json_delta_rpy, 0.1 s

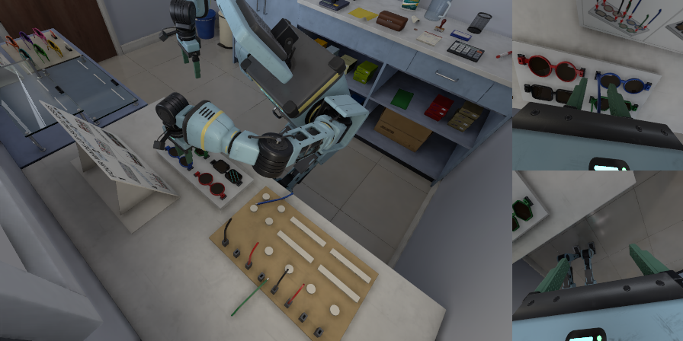R 401 -278 204, 0 0 -100, 0 -100 0, 110. L 584 66 105, 0 -1 -100, 29 -96 1, 38. Base. Camera 702 662 793, -35 -49 -80, -85 52 6

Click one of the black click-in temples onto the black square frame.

{"left": {"position": {"x": 0.5, "y": 20.9, "z": 1.6}, "rotation": {"roll": 0.1, "pitch": -0.2, "yaw": 0.0}}}
